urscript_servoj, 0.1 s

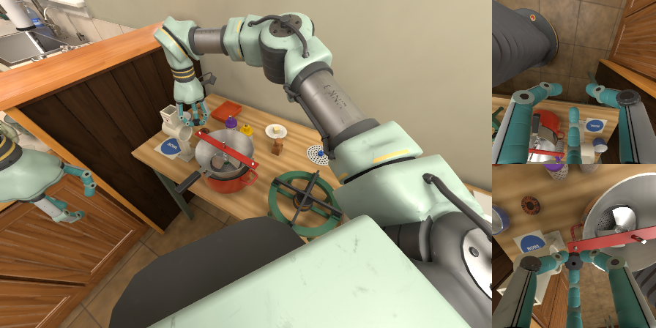R joints 104 10 -110 58 -100 99 27, 620 -73 214, 0 0 -100, -98 21 0, 22, tips 0 -18 146, 16 9 146, -17 10 146. L joints 89 52 -70 124 -131 135 96, 400 244 249, 0 0 -100, 28 96 0, 43, tips 0 30 146, 25 -15 146, -26 -15 147. Torso joints 416. Base. Head -24 52. Camera 96 -29 604, 56 -25 -79, -41 -91 0
servoj([1.8102, 0.1702, -1.9155, 1.0148, -1.7398, 1.7297, 0.4653]) # right
rq_move(216) # right
set_thumb([0.000, -0.018, 0.146]) # right
set_index([0.016, 0.009, 0.146]) # right
set_middle([-0.017, 0.010, 0.146]) # right
servoj([1.5447, 0.9069, -1.2169, 2.1563, -2.2844, 2.3644, 1.6683]) # left
rq_move(177) # left
set_thumb([0.000, 0.030, 0.146]) # left
set_index([0.025, -0.015, 0.146]) # left
set_middle([-0.026, -0.015, 0.147]) # left
set_torso([0.416])
set_base([0.000, 0.000, 0.0000])
set_head([-0.4193, 0.9061])

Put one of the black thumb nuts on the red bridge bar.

servoj([1.8075, 0.1721, -1.9207, 1.0306, -1.7466, 1.7260, 0.4796]) # right
rq_move(244) # right
set_thumb([-0.001, -0.010, 0.143]) # right
set_index([0.008, 0.003, 0.142]) # right
set_middle([-0.007, 0.004, 0.141]) # right
rq_move(178) # left
set_index([0.026, -0.015, 0.146]) # left
set_base([0.000, 0.000, -0.0001])
